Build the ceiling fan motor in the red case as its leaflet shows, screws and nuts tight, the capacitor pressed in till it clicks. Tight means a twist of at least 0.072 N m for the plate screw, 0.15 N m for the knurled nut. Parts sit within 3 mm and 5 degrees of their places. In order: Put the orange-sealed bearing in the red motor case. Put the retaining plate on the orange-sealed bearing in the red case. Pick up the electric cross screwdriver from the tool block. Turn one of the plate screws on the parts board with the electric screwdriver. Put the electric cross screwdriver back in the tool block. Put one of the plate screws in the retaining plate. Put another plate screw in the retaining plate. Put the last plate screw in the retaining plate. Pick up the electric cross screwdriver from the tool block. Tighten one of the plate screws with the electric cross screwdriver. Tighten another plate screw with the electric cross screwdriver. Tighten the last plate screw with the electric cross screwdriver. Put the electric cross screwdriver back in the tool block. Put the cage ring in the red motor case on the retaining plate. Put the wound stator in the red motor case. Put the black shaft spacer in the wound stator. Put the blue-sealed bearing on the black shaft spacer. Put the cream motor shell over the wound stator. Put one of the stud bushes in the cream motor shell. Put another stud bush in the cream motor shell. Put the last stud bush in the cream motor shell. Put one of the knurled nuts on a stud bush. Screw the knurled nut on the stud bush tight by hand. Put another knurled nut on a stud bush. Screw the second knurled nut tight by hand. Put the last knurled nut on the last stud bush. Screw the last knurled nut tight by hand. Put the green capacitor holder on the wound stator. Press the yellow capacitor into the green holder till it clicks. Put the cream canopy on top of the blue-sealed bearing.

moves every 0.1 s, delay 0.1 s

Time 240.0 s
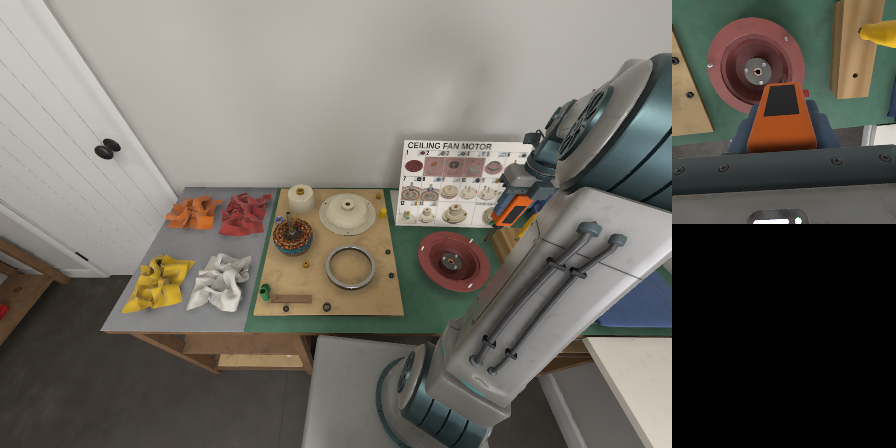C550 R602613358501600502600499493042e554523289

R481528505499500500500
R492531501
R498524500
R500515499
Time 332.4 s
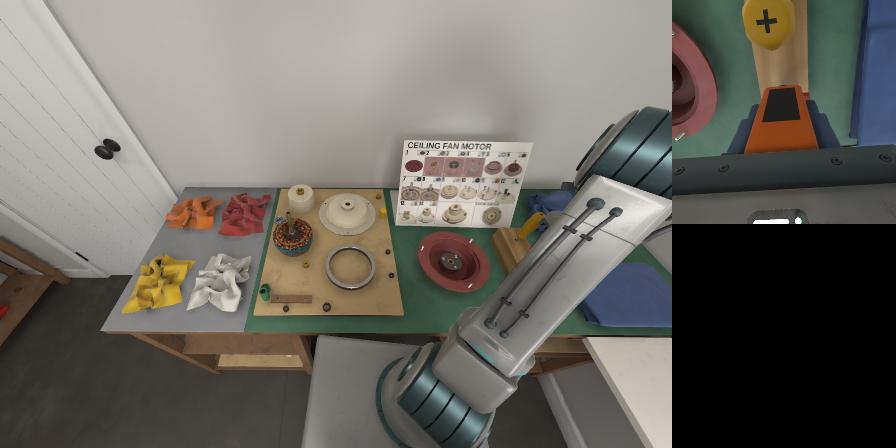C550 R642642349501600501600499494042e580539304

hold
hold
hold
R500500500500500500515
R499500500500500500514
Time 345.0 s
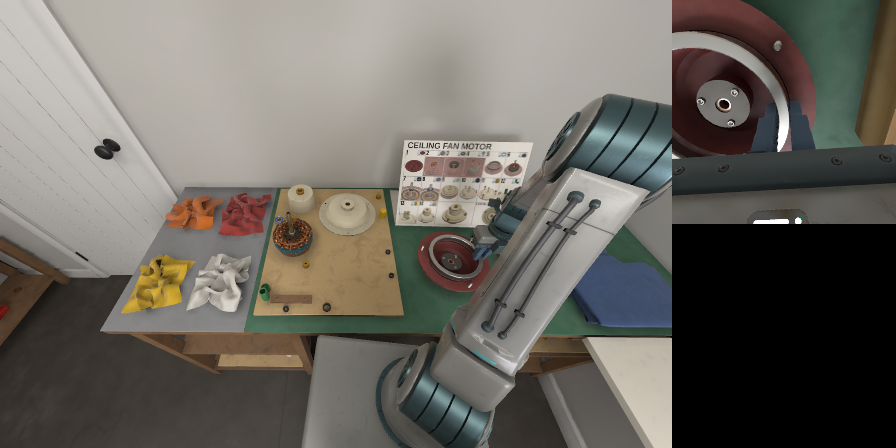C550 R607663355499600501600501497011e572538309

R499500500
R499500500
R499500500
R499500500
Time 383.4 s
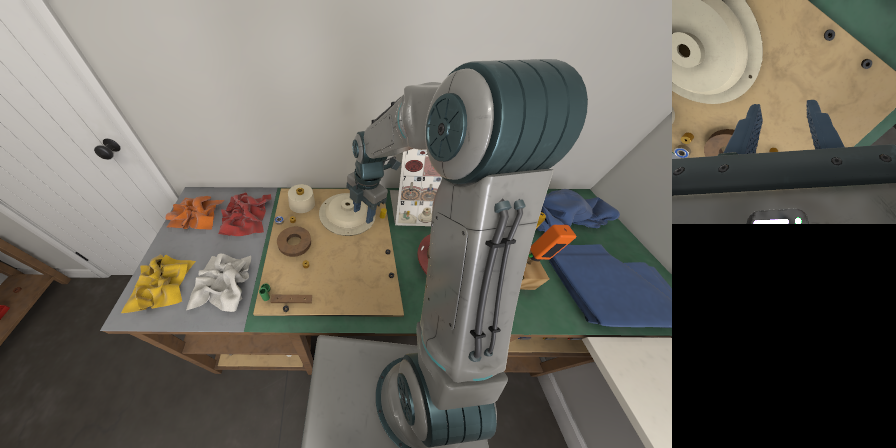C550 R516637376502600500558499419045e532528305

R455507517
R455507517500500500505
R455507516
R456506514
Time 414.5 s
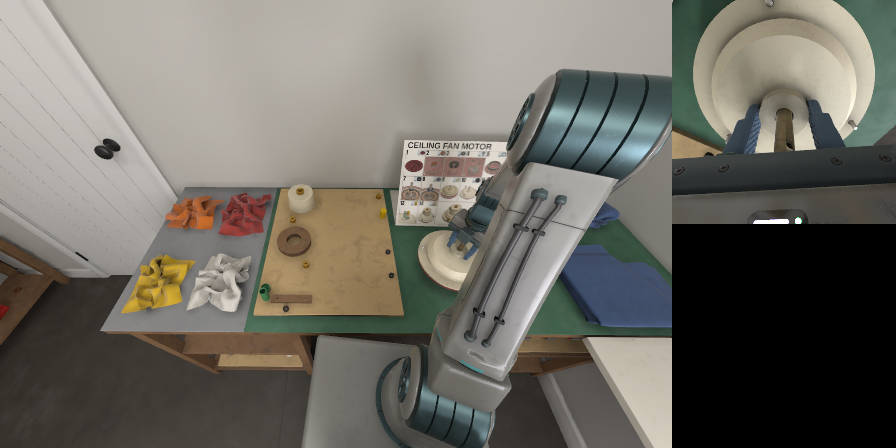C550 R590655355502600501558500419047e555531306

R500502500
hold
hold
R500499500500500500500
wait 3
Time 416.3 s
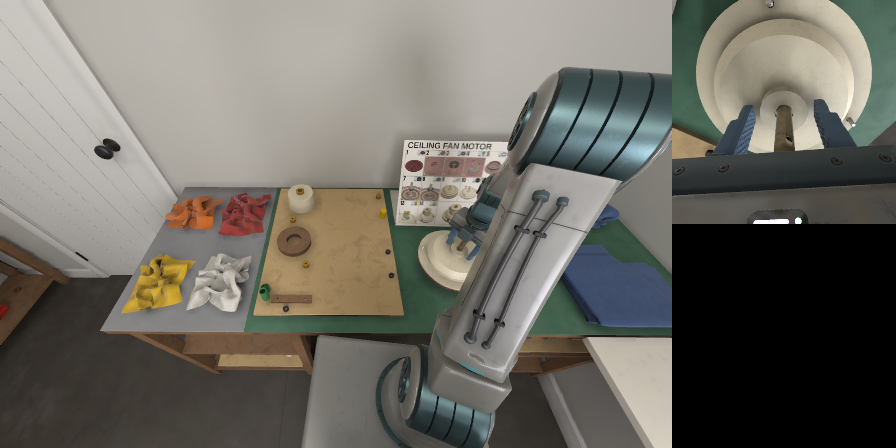C550 R590652355502600501558500419060e554529304

R500464500
R499463500
R496465501
R485476504499505500500
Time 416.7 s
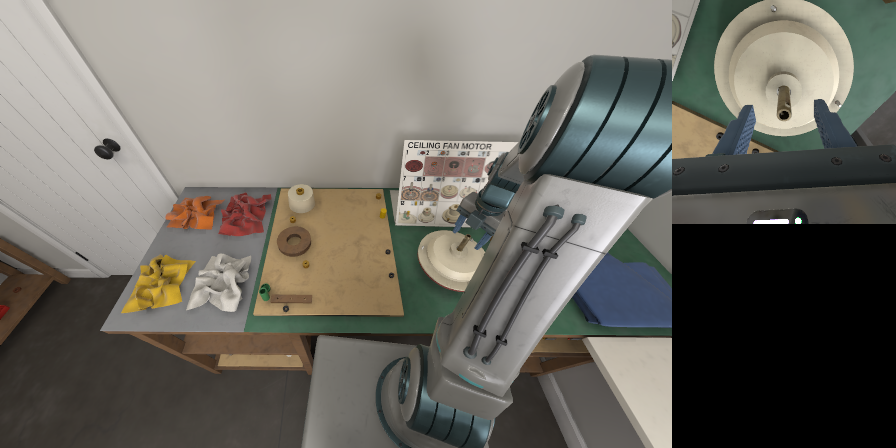C550 R589637355502600501558500419060e551525295

R473488506499511500495
R466498508500514500500
R464504508500516500495
R464507508500517500500
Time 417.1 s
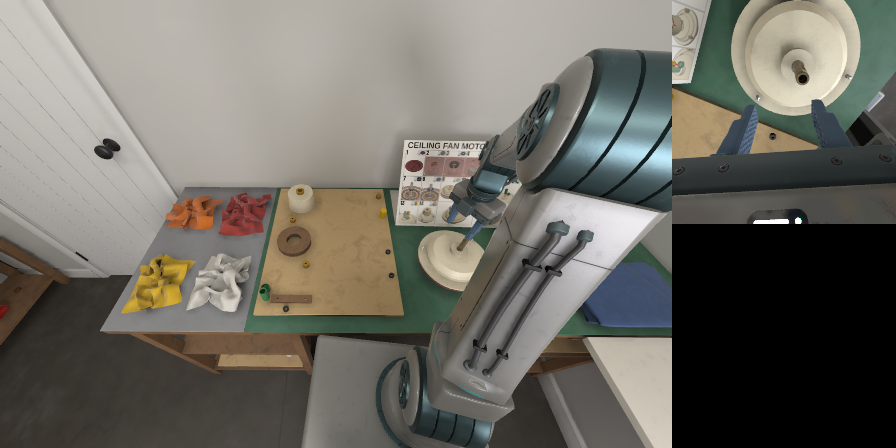C550 R580630357502600500547499412055e546523291

R464508509500517500495
R464507509500517501500
R464507509500517501496
R464506509500517500500
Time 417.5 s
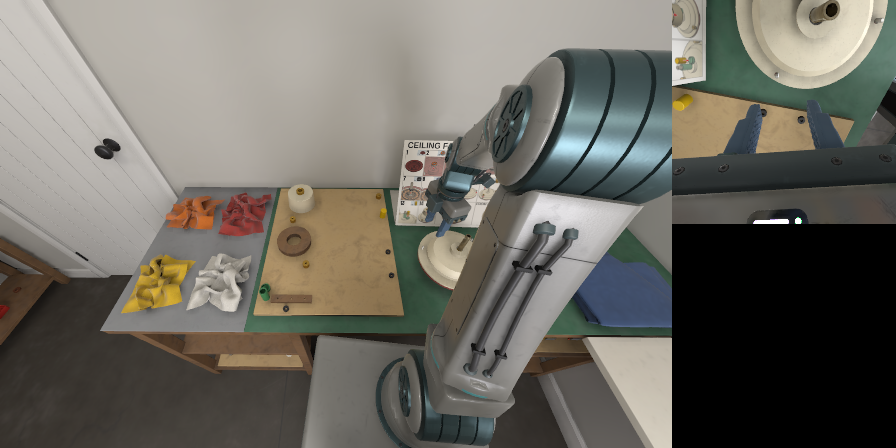C550 R565633361502600499523499403046e542523293

R464506509500517500496
R465508510501517500500
R467512509501517500496
R476521506500517500500
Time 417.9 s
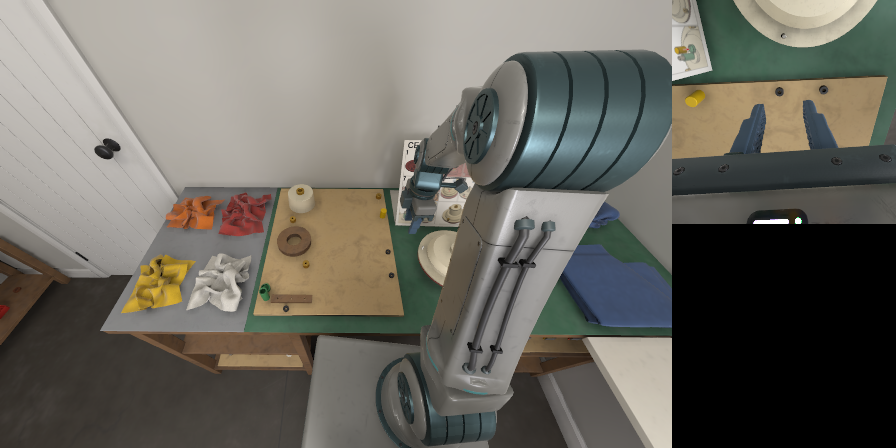C550 R550636365502600499498499400038e537524296

R486530503500518501500
R494536501500518501500
R498536500500516500500
R498536499500510500500
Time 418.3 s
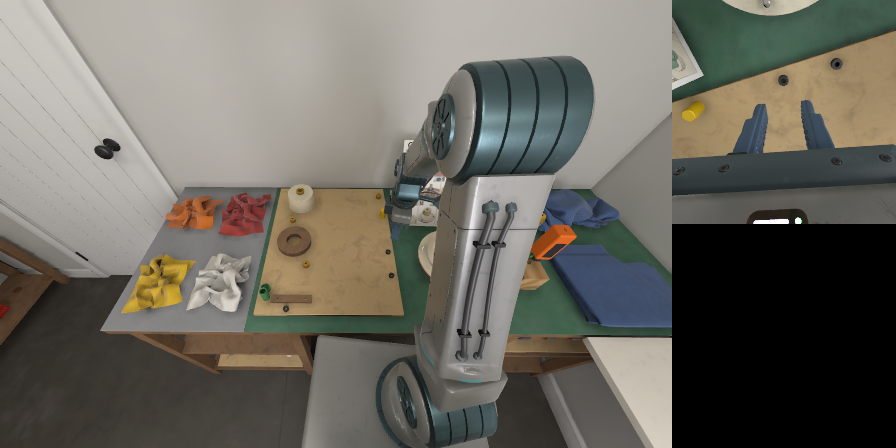C550 R543648366501600499472499404034e533528304

R499536498501504500503
R500534499
R500530500
R501522500500500500495
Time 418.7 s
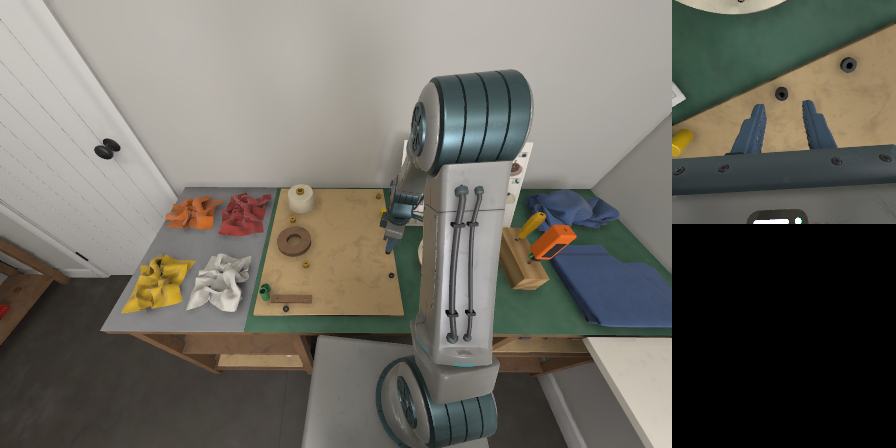C550 R542663365502600499463500407037e531534314

R501513501
R500505501
hold
hold
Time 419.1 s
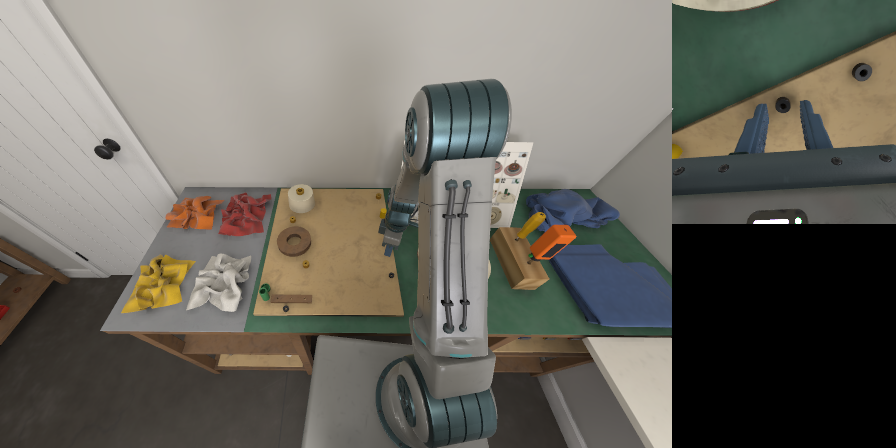C550 R542670366502600499463500407032e532537319

hold
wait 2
R500501500500500500503
R500502500500500500495
R501504501
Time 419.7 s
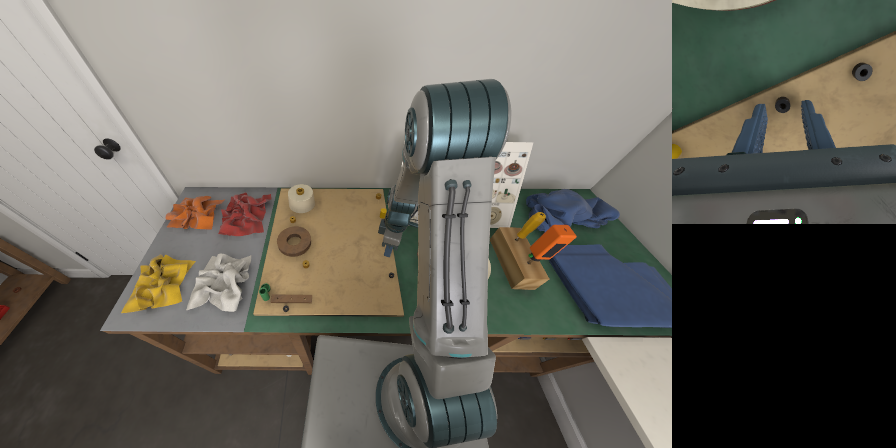C550 R542670366502600499463500407035e532537320

R501505501500500500491
R501506500
R501506500
R501505500
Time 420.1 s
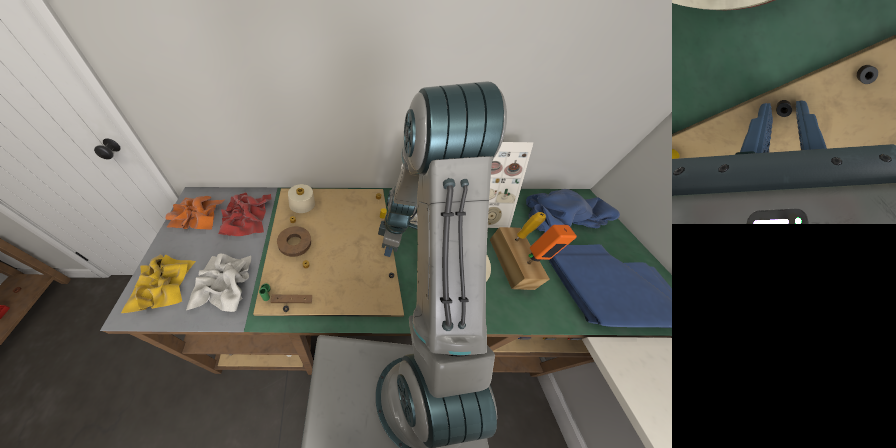C550 R543672366502600499463500407024e532539321

R500503500
hold
hold
hold
R500500500500500500496
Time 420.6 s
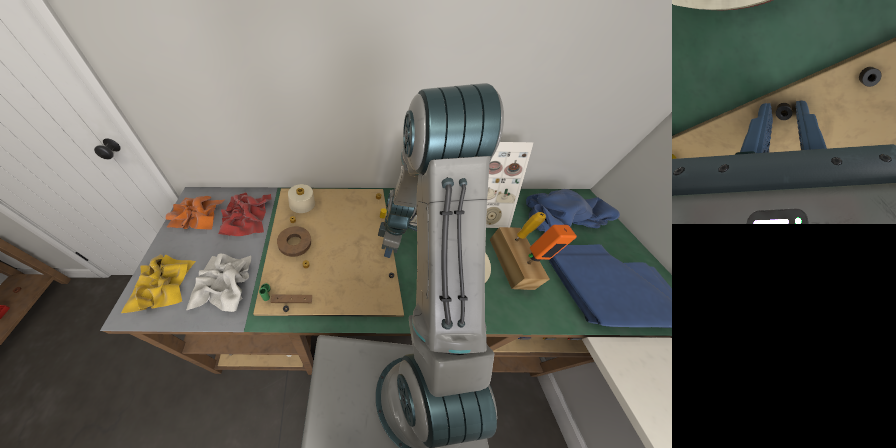C550 R543673366502600499463500407024e532539322

hold
R500500500500500500496
hold
R500500500500500500496
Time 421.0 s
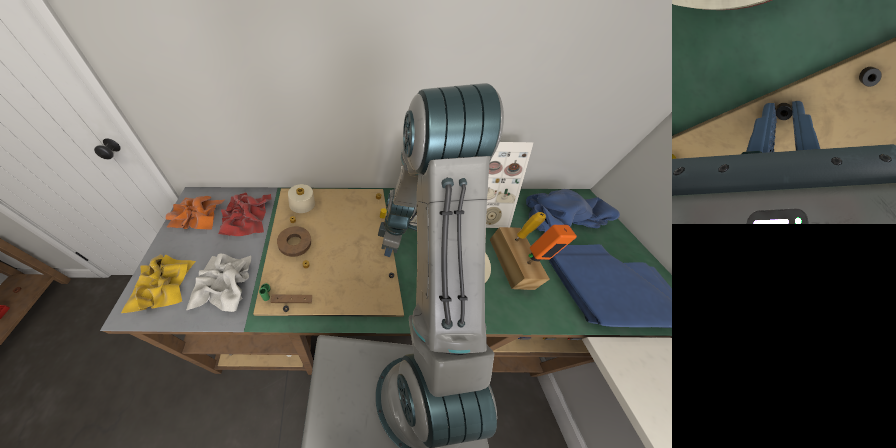C550 R543673366502600499463500407016e532540322

hold
hold
R500500500500500500506
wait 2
R500497500
R500492500
R500485500
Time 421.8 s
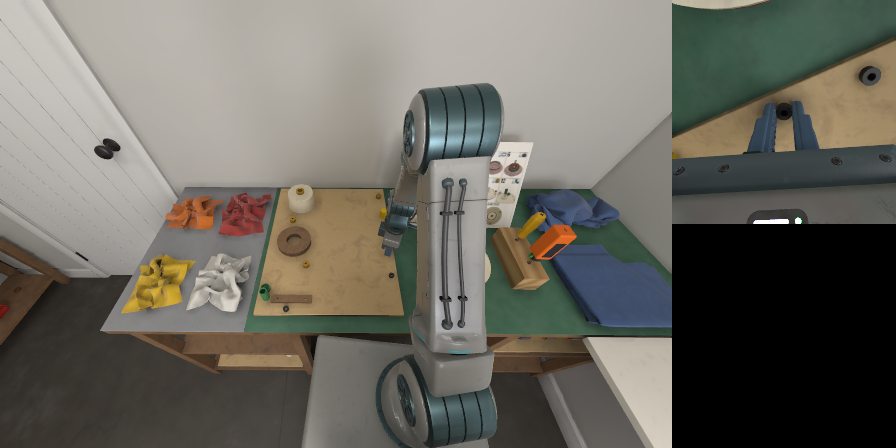C550 R542673366502600499463500407016e532539322

R500480499
R501474500
R504472500
R509473500
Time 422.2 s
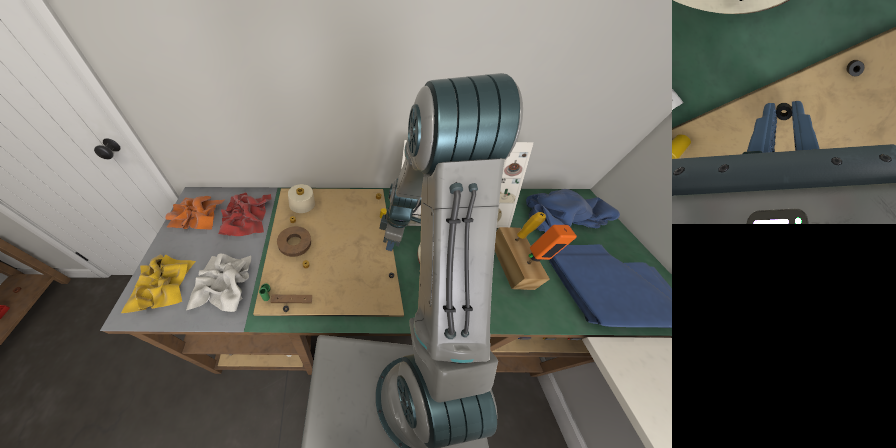C550 R543663366502600499463500407016e531535316

R515476499
R521482498
R527488497
R530493496
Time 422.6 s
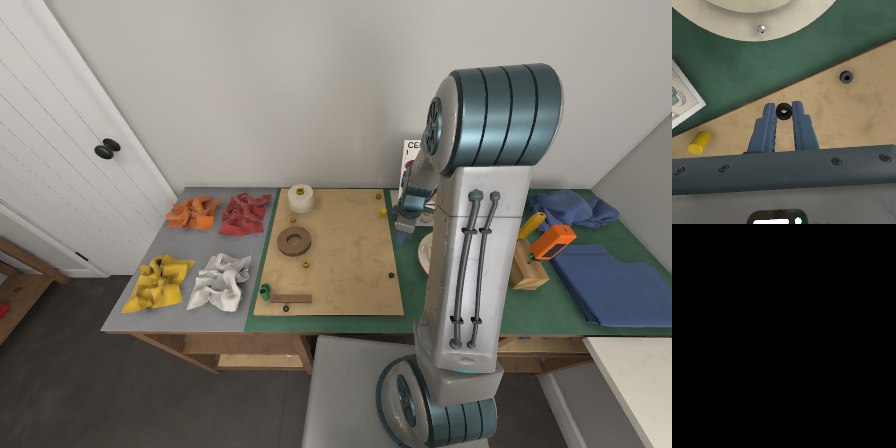C550 R550654365502600499463500407016e534530309

R531496495
R530499495
R528501495
R522507496
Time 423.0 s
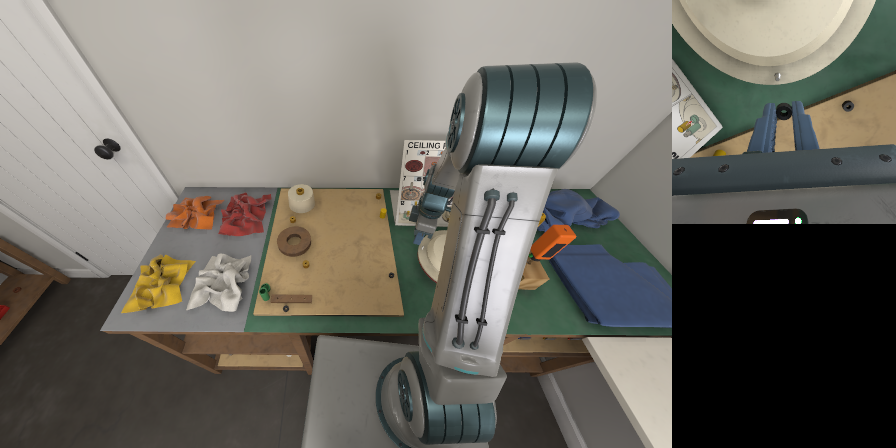C550 R563653363501600499463499407016e539530308

R515512498
R507512500
R502509501
R500504500
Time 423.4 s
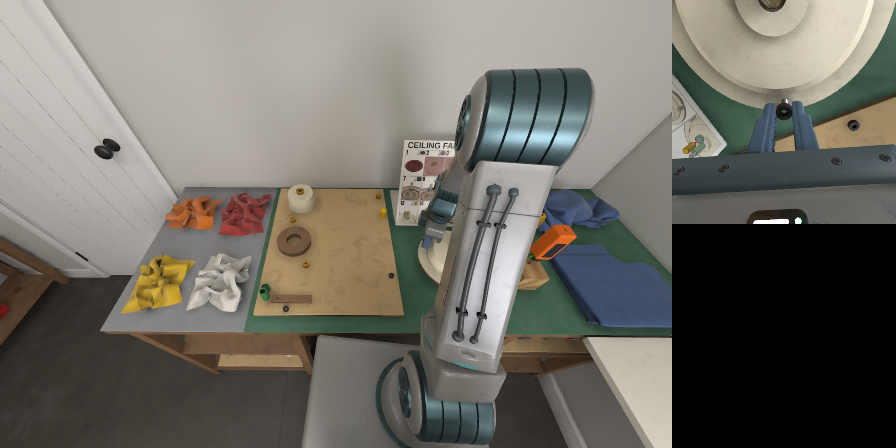C550 R568657362502600499463499407016e543531311

hold
R500500500
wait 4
R499500499
hold
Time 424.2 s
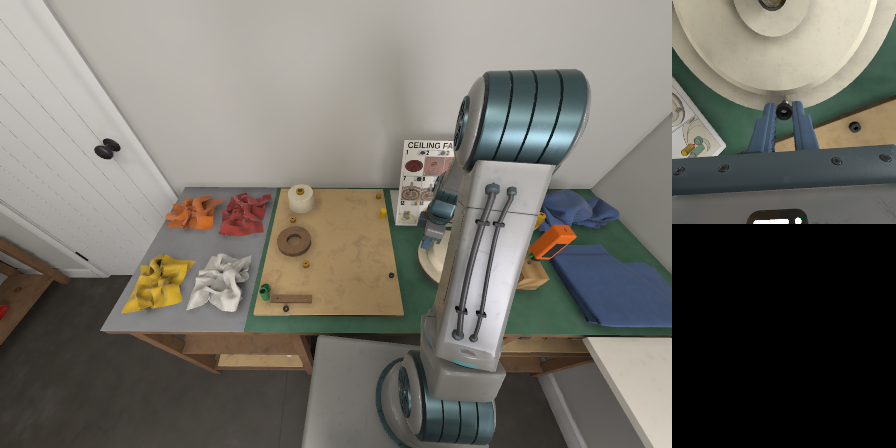C550 R568658363502600499463500407016e543532312

R499501499
R500501500
R500502500
hold
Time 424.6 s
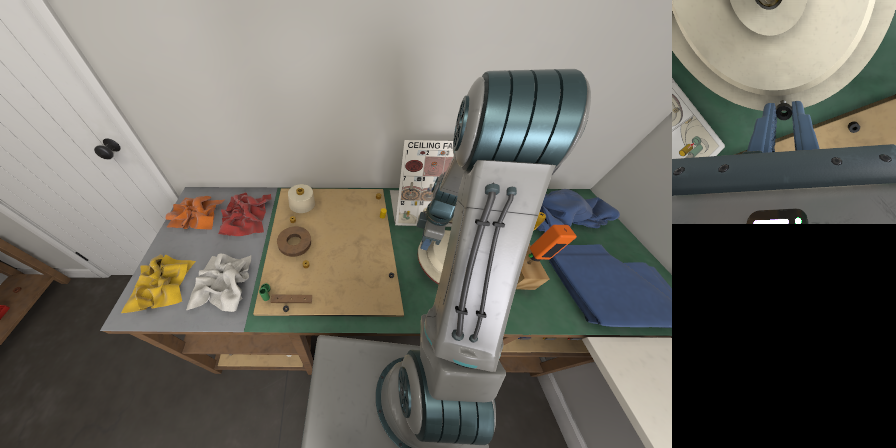C550 R568658362502600499463499407016e543532312

R500501500
R501502501
hold
R500503501
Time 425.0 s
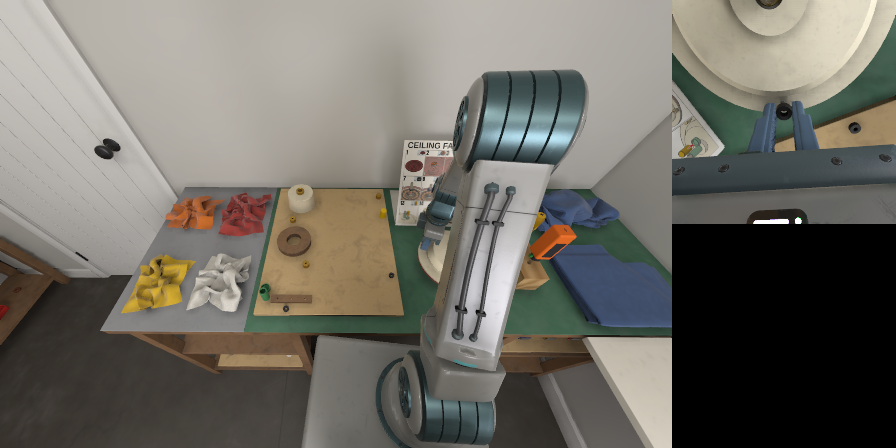C550 R568659362502600499463499407016e543532312

R500500500
hold
hold
hold
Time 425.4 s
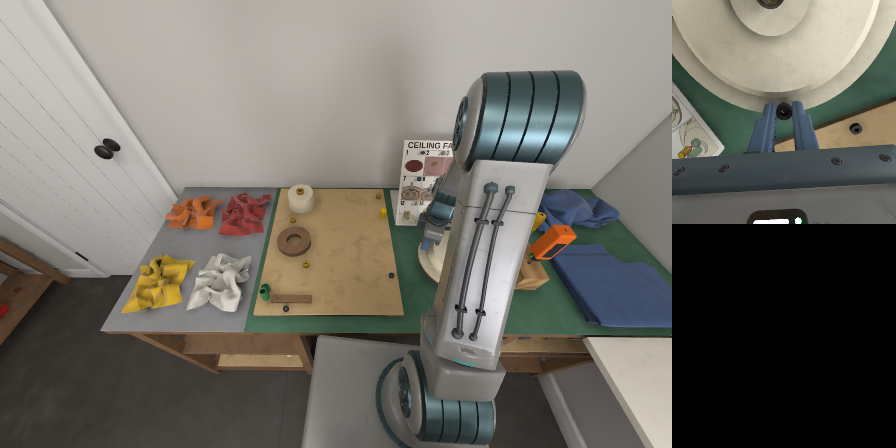C550 R568659362502600499463499407016e543532313

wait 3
R499500500
R499499500
R499499500
R499500500
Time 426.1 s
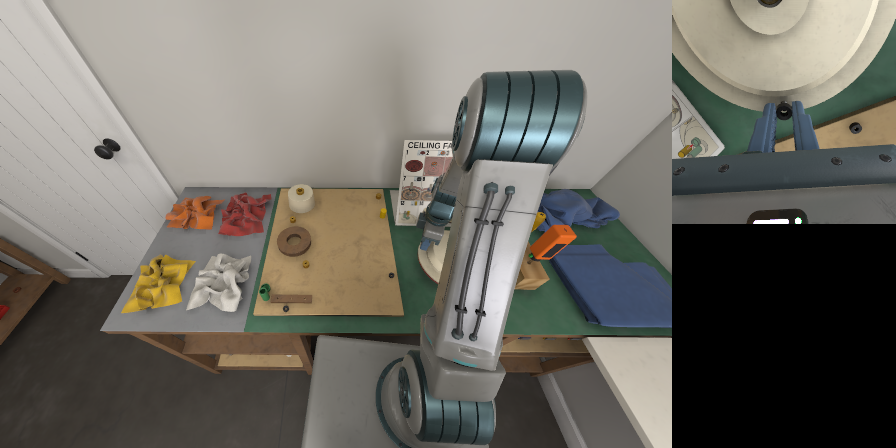C550 R568659362502600499463500407016e543532312

hold
R499501500
R500500500
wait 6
R500501500
R500502500
hold
hold
R499502500
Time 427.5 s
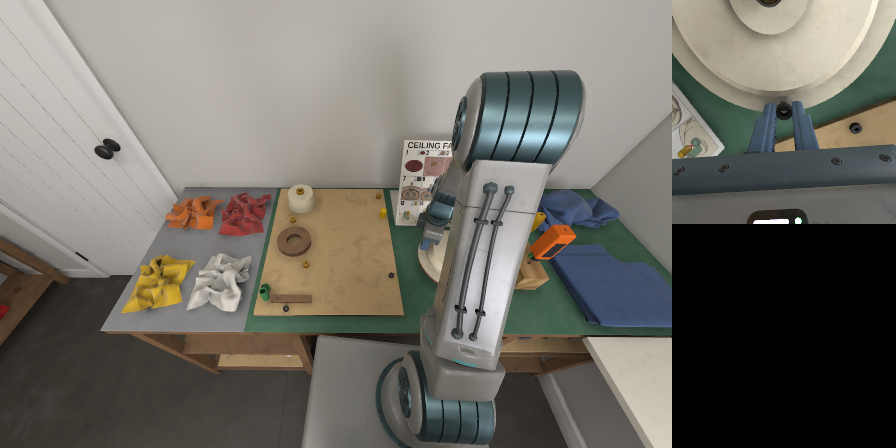C550 R568659363502600499463500407016e543532313

hold
R500501501
hold
R500501500
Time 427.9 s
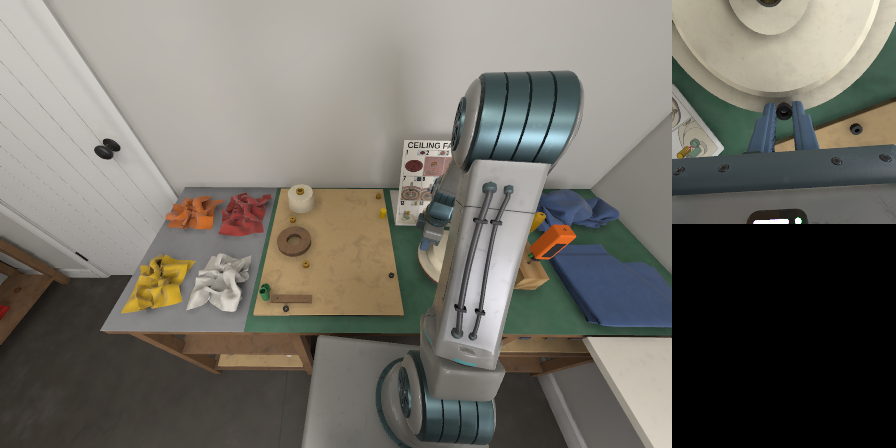C550 R568660363502600499463499407016e543533313

R500502500
R500502500
R500502500
hold
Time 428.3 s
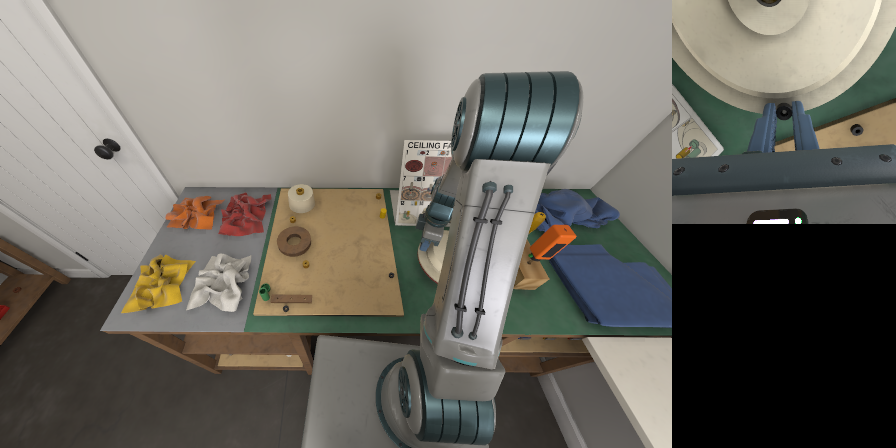C550 R568660362502600499463500407016e543533313

R500502500
R500502500
R500502500
R500502500
